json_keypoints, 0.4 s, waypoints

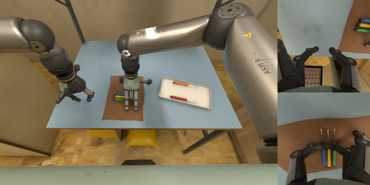R 502 29 5, -11 -1 -99, -99 6 11, 0, tips 0 -9 128, 23 83 143, 0 5 130, -23 87 141. L 430 250 91, 0 0 -100, -2 -100 0, 28, tips 0 24 145, 23 -103 129, 0 -22 147, -23 -103 129. Base. Camera 128 1 576, 57 -1 -82, -1 -100 0
{"right": {"points": [514.7, 29.9, 124.0, 511.5, 28.3, 3.7, 491.7, 29.6, 5.8], "thumb": [0.0, -9.4, 127.9], "index": [23.0, 82.8, 142.5], "middle": [0.0, 4.5, 129.5], "ring": [-23.0, 86.7, 141.4]}, "left": {"points": [430.6, 250.3, 210.6, 429.7, 225.9, 90.7, 430.8, 273.8, 90.5], "thumb": [0.0, 23.9, 144.8], "index": [23.0, -102.9, 128.8], "middle": [0.0, -21.6, 146.6], "ring": [-23.0, -102.9, 128.8]}, "base": [0.0, 0.0, 0.000]}

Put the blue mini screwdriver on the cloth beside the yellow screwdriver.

{"right": {"points": [514.8, 29.8, 123.4, 511.9, 28.4, 3.1, 492.1, 29.8, 5.2], "thumb": [0.0, -7.4, 126.9], "index": [23.0, 83.3, 142.2], "middle": [0.0, 0.5, 127.6], "ring": [-23.0, 91.3, 138.0]}, "left": {"points": [430.6, 250.5, 210.5, 429.6, 225.8, 90.6, 430.7, 274.2, 90.4], "thumb": [0.0, 24.1, 145.0], "index": [23.0, -103.1, 129.2], "middle": [0.0, -22.0, 145.8], "ring": [-23.0, -103.1, 129.2]}, "base": [0.0, 0.1, 0.000]}
